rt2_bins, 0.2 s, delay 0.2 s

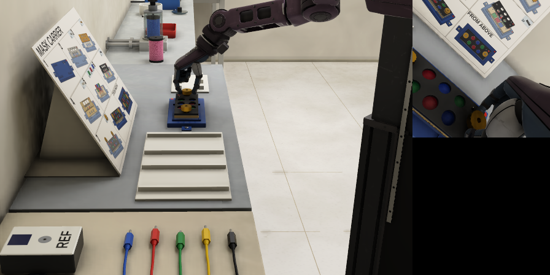R 7 -616 46, 0 0 -100, 71 -71 0, 14, tips 13 22 105, 12 58 105, 6 37 59, -8 35 53, -18 34 47. Base. Camera 1046 426 522, -67 -63 -38, -69 73 1

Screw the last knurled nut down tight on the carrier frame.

0 128 128 128 128 128 128 217 119 132 128 137 124 128 128 128 128 128 128 128 128 128 128 128 128 128
